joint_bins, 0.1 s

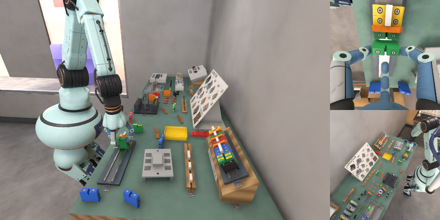R joints 51 19 127 16 31 -29, 227 -289 905, 1 4 -100, 81 -58 -1, 46, tips 0 -36 147, 30 22 146, -17 10 142. Torso joints 272. Base. Camera 369 -856 1328, 8 90 -44, 100 -8 1

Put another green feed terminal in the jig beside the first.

128 129 129 129 126 127 75 128 126 128 129 130 129 127 129 128 128 128 128 128
